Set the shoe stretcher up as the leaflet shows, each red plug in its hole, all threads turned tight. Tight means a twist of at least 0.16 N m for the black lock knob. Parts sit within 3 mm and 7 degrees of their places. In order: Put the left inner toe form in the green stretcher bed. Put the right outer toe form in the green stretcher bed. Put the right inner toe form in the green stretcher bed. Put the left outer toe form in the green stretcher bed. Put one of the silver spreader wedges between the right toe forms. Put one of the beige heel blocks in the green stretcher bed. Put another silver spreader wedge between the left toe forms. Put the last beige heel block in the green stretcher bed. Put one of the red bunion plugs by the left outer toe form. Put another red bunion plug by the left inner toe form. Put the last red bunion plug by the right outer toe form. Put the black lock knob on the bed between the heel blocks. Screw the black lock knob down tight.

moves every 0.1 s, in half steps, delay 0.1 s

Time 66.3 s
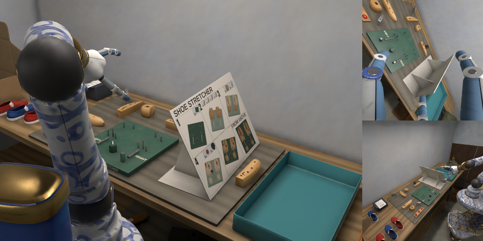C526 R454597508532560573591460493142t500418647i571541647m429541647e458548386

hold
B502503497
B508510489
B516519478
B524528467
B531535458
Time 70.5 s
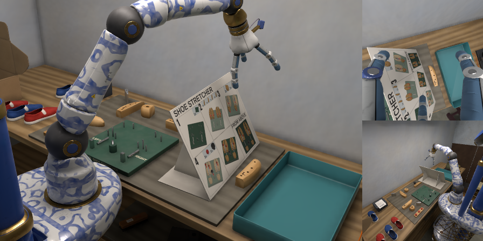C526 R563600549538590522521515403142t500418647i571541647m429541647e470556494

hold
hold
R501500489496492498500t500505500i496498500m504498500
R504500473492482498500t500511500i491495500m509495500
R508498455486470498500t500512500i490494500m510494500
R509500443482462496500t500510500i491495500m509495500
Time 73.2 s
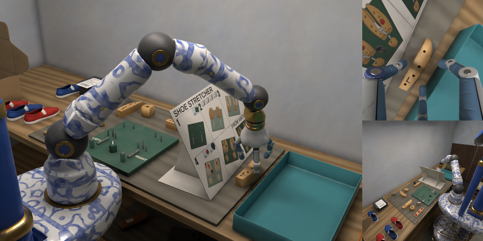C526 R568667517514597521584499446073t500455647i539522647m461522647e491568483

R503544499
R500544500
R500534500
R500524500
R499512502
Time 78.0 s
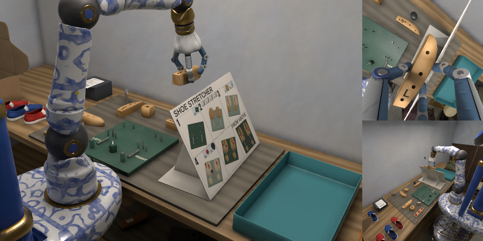C526 R511606551517597518585495447049t500467647i525516646m471517646e443544482

R402564549500502504500
R405568546501502503500
R406572544501502503500
R408572541501502503500
R409574539501502503500
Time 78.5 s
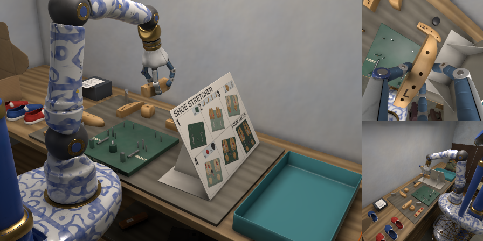C526 R485624564515597518583497445049t500467647i525516646m470517646e439544483

R410578537
R414584533
R426588527504502502500
R442588519e523514546
R462578511
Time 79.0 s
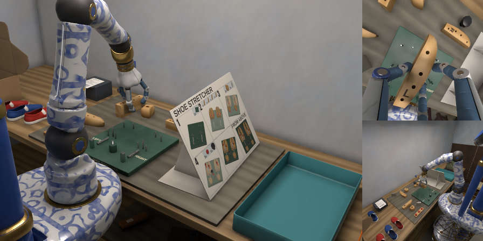C526 R462647573515597518582498443049t500467647i525516646m470517646e441546492

R482562505
R493540501
hold
hold
hold
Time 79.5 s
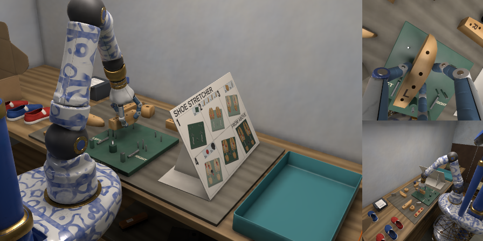C526 R456661575514597519582499443049t500467647i525516646m470517646e444549500

hold
hold
R503508504503500495500
R503518504504500491500
R501524503503498493500
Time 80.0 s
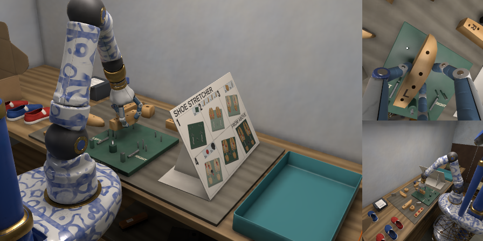C526 R457662576517596520582498443049t500467647i525516646m470517646e444549501

R502526501501498494500
R500522500
R500514500
R500506500
hold
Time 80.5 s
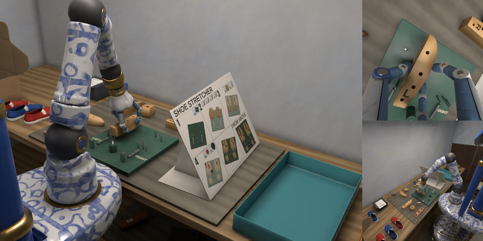C526 R457668576520596521583495444049t500467647i525516646m470517646e444550505

hold
hold
R500510500
R500522500
R500524500
R500516500
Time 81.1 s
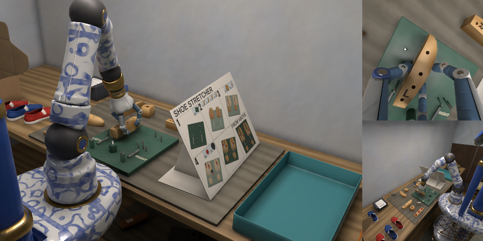C526 R457670576520596521583495444049t500467647i525516646m470517646e444551507

R501508498
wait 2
R500500500t500507498i499496499m500497500
Rt500502500i500498500m500499500
Rt500499500i501500500m499500500
Rt500499500i501501500m499501500
Rt500498500i502501500m498501500
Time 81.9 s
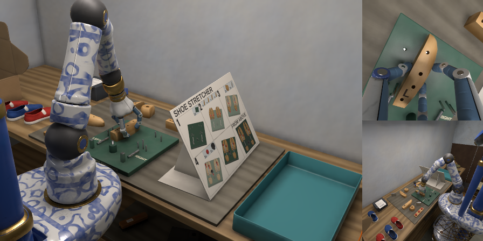C526 R457673576520596521583495444050t500465647i526516646m470517646e444552509

Rt500498500i503501500m497501500
Rt500494499i507503500m495503500
Rt500489499i512506500m490506500
R500498500i511506501m492505501
Rm495503500
Rm497502500
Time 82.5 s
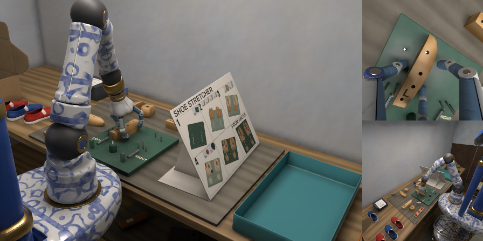C526 R457673576520596521583495444073t500454646i538522646m461522647e444552508

hold
Ri501500500m498501500
R500496500
R500490500
R500476500
R499458502502498501500m500499500
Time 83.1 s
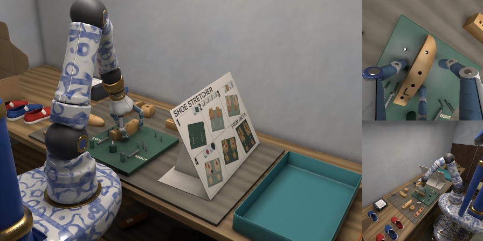C526 R457671576520596521583495444077t500453646i540523647m459524646e444552508

R489444508503488504500
R477440516506476505500m501500500
R462452529512460503500
R449470538514450502500
R445484543512444497500
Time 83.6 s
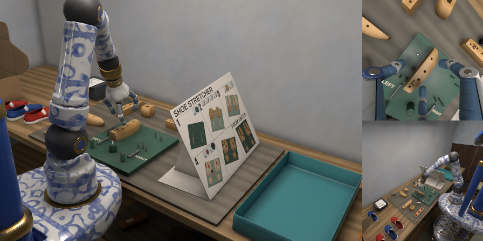C526 R450658581512594531593500464077t500453646i540523647m460524646e443548498

R441492545511442492500
R439498544507444490500
R438500546504442486500e518516533
R438500546501442483500
R438502546499444484500
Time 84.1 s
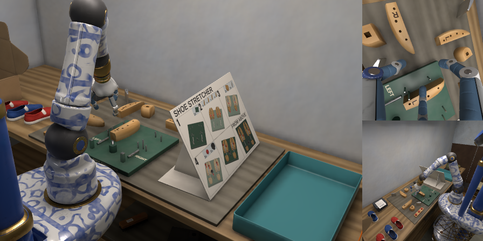C526 R434656593501592540598491516077t500453646i540523647m460524646e445550503

R436504547496444485500
R438508546493444488500
R444514544485444491500
R448520544476448495500
R455528539473454501500
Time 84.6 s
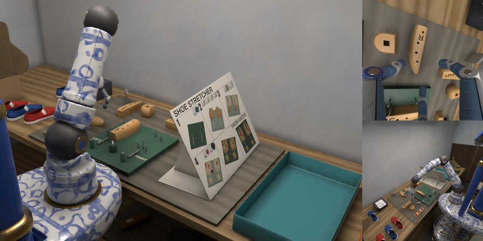C526 R417659605494595529575485565077t500453646i540523647m460524646e449559518

R464536530473462505500
R478538518482476505500e513566557
R489536510491488505500
R496520503
R498506499
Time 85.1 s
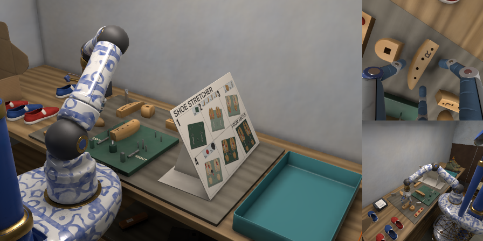C526 R410668610486599510556500583077t500453646i540523647m460524646e454577536

R499500497500500500500
hold
R500502500
R500514500
R500528500501500498500
R500536500
